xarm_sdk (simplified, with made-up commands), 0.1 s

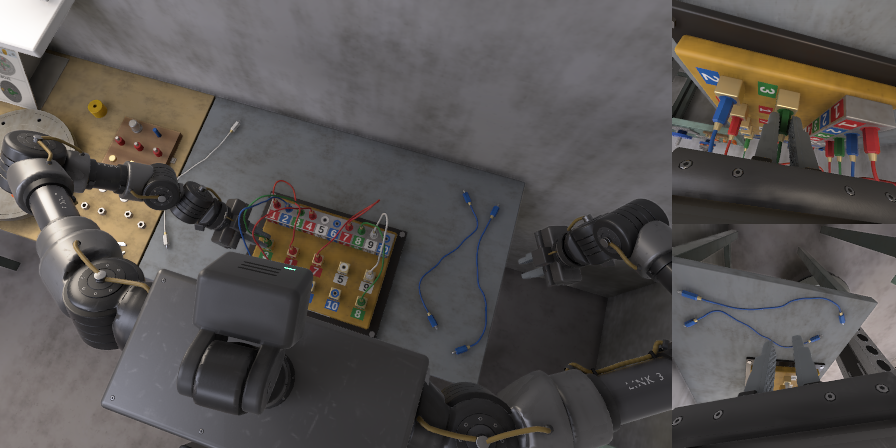R 412 -380 198, -13 28 -95, -91 -42 0, 21. L 322 217 82, 0 -68 -73, 100 0 0, 13. Base. Camera 83 -101 1238, 27 13 -95, 31 -95 -4
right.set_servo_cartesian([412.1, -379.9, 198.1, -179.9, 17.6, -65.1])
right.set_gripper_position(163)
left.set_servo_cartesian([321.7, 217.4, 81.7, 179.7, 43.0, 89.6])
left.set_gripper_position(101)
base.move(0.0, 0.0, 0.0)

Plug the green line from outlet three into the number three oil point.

right.set_servo_cartesian([412.2, -380.1, 197.6, -179.9, 17.7, -65.1])
left.set_servo_cartesian([321.7, 217.9, 82.1, 179.8, 43.0, 89.6])
left.set_gripper_position(178)
